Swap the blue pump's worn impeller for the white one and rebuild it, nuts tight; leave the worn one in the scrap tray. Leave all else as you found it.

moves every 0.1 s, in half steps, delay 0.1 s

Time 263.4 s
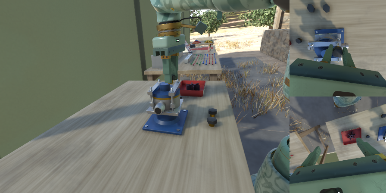C521 R596487468500600500459500409110e656452504 L517535364500600499440500420030e548487300

L500522500500506500500e502520502
L502512500500550500500
L502512500500596500500
L500512500500614500500
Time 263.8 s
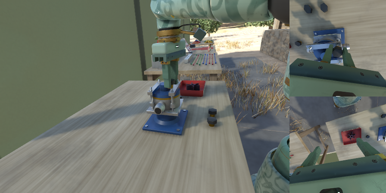C521 R597487467499600500459500409110e656452504 L517538365500600500428500430030e548490301

L500512502498618500500
L502512500498618500500
L502512500498618500500
L502512498500618500500
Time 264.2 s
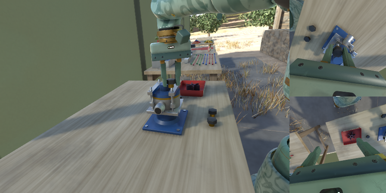C521 R597487468500600500459500409110e656452504 L517538365500600500401500510030e548486301

L502512498500618500500
L501512496498620500500
L501512496498620500500
L501512496498618500500
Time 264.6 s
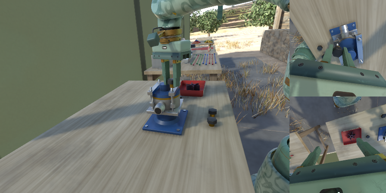C521 R597487468499600500459500409110e656452504 L517538365500600500446500584030e548482301

L501512496500618500500
L501512496500618500500
L501512494498620500500
L499512494498620500500
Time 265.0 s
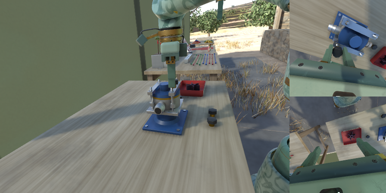C521 R597487468499600500459500409110e656452504 L518538365500600500532500595030e548478300

L499512496500618498500
L499512496500618500500
L499512494500618500500
L497512494498618500500
